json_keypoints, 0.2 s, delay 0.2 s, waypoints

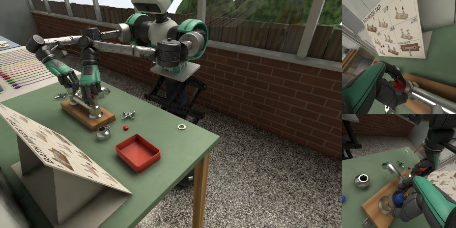R 616 -91 962, -1 0 -100, -31 95 0, 38, tips 14 19 124, 23 73 125, 6 72 125, -11 43 56, -22 42 51. L 617 90 962, 0 0 -100, -66 -75 0, 38, tips 16 -18 124, 24 -72 126, 6 -72 125, -10 -42 56, -22 -42 51. Base. Camera 943 839 1380, -61 -56 -56, -66 75 -4
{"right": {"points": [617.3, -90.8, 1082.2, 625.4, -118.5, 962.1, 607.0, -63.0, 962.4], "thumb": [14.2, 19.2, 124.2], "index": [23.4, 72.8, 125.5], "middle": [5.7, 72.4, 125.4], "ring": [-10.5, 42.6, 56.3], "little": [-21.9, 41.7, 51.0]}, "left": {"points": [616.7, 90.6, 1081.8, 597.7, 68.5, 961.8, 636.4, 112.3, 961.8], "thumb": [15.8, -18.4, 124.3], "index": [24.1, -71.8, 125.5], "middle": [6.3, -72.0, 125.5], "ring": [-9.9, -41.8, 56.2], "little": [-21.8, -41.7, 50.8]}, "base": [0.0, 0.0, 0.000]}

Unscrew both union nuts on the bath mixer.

{"right": {"points": [617.2, -91.0, 1083.7, 623.5, -119.7, 963.7, 608.9, -62.6, 963.8], "thumb": [14.2, 18.1, 124.3], "index": [23.5, 73.9, 125.5], "middle": [5.0, 73.1, 125.5], "ring": [-9.9, 41.7, 57.2], "little": [-21.1, 40.9, 51.8]}, "left": {"points": [617.0, 90.3, 1083.8, 595.9, 69.7, 963.8, 638.2, 111.1, 963.8], "thumb": [15.8, -17.3, 124.3], "index": [24.1, -72.9, 125.5], "middle": [6.4, -72.9, 125.5], "ring": [-10.0, -42.8, 55.8], "little": [-21.3, -41.3, 50.9]}, "base": [0.3, -0.3, 0.000]}
